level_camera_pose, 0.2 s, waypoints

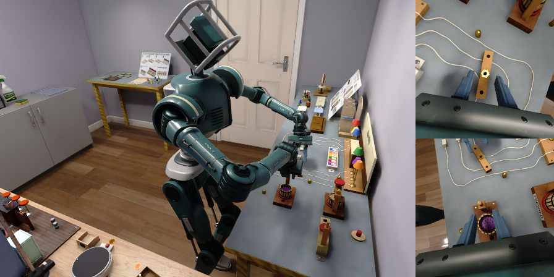R 303 662 860, 24 85 47, 89 0 -45, 32. L 420 724 1061, -8 85 -52, -99 0 17, 42. Base. Camera 777, -3 48 88, 100 6 0
R576665465524585547589500455032 L605681515492585448401500517042 B500500500

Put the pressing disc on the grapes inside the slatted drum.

R577662458528585545585500447032
